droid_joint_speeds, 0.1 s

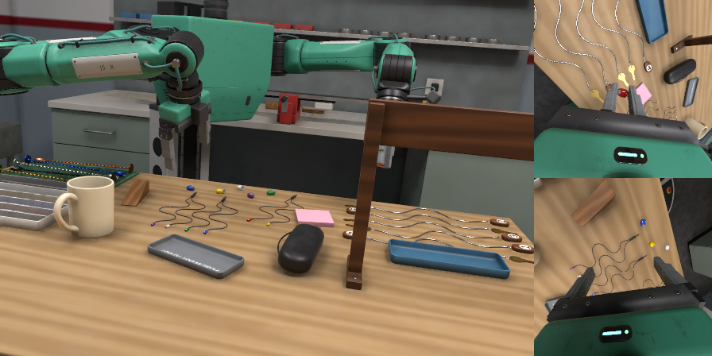R joints 70 73 -64 114 106 -99 23, 454 -361 980, -22 24 -95, -30 90 30, 110. L joints 96 17 -98 76 -83 60 59, 717 -33 981, 22 -36 -91, -2 -93 37, 20. Torso joints 604. Camera 1271 -920 1210, -69 67 -27, 68 73 7

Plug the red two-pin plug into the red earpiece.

[0.68, -0.42, -0.80, -0.08, -0.12, -0.07, -0.08, 0.00, 0.01, 0.00, 0.01, 0.00, 0.01, 0.01, 0.00, 1.00, -0.010]
